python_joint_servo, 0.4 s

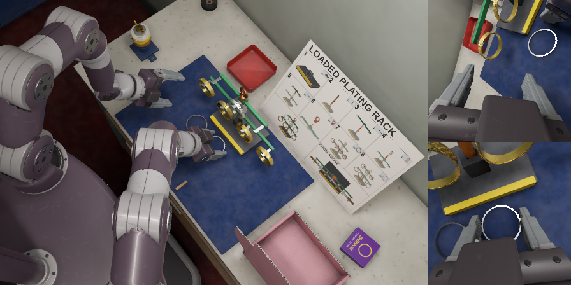R joints -47 84 17 64 79 -31 -25, 472 92 32, 59 -11 -80, -18 -98 0, 63. L joints 28 37 67 78 -44 -50 -69, 454 266 144, 71 -22 -66, -70 -19 -69, 80. Torso joints 887. Base. Camera 165 -273 1387, 21 26 -94, 78 -62 1
right.servo_j([-0.824, 1.463, 0.291, 1.122, 1.374, -0.537, -0.440])
right.gripper.move(0.063)
left.servo_j([0.493, 0.642, 1.173, 1.364, -0.772, -0.874, -1.213])
left.gripper.move(0.080)
torso.move(0.887)
base.move(0.000, 0.000, 0.000)

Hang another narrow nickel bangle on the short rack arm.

right.servo_j([-0.821, 1.407, 0.315, 1.161, 1.352, -0.539, -0.406])
right.gripper.move(0.052)
left.servo_j([0.496, 0.644, 1.145, 1.382, -0.791, -0.836, -1.137])
